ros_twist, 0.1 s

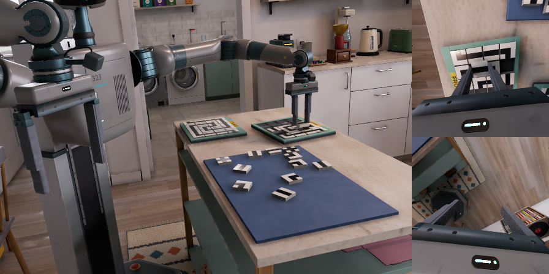R 398 -450 259, 0 0 -100, 0 -100 0, 128. L 567 616 62, -1 -1 -100, -68 -74 1, 47. Base. Camera 913 -889 509, -45 84 -31, 89 45 -7

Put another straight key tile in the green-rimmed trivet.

right_twist: {linear: {x: 0.000, y: 0.000, z: 0.000}, angular: {x: 0.00, y: 0.00, z: 0.00}}
right_gripper: {position: 0.128}
left_twist: {linear: {x: -0.001, y: 0.006, z: -0.024}, angular: {x: 0.00, y: 0.00, z: 0.00}}
left_gripper: {position: 0.037}
cmd_vel: {linear: {x: 0.000, y: 0.000}, angular: {z: 0.00}}
